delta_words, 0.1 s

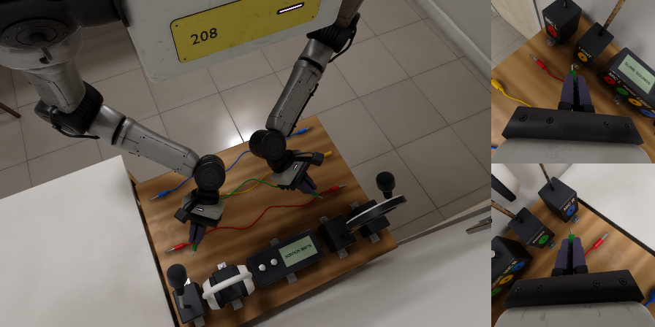R -121 803 158, -22 62 -75, -96 0 28, 5. L 169 801 287, 66 62 -42, -54 0 -84, 5. Base. Camera 910, 0 91 41, 100 0 0

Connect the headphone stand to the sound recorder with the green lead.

R right 6 down 2 away 1 tipnear 1 ccw 9 close 5 L left 24 down 4 near 13 tipnear 1 cw 9 tipright 1 close 5 B500500500
